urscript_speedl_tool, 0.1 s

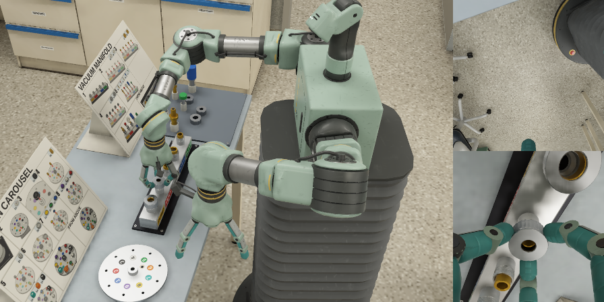R -193 1243 1208, 0 100 0, -95 0 30, 31, tips 0 -24 146, 21 12 146, -20 11 145. L -23 1028 818, 0 100 0, 0 0 100, 142, tips 0 82 147, 71 -41 147, -71 -41 147. Base. Camera 2190, 1 68 73, 100 -1 0

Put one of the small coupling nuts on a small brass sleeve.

speedl(in_tool([-0.004, 0.008, -0.001, 0.03, 0.07, 2.01]), a=5) # right
rq_move(226) # right
set_thumb([0.000, 0.000, 0.000]) # right
set_index([0.000, 0.000, 0.000]) # right
set_middle([0.000, 0.000, 0.000]) # right
speedl(in_tool([0.000, 0.000, 0.000, 0.00, 0.00, 0.00]), a=5) # left
rq_move(0) # left
set_thumb([0.000, 0.000, 0.000]) # left
set_index([0.000, 0.000, 0.000]) # left
set_middle([0.000, 0.000, 0.000]) # left
set_base([0.000, 0.000, 0.00])
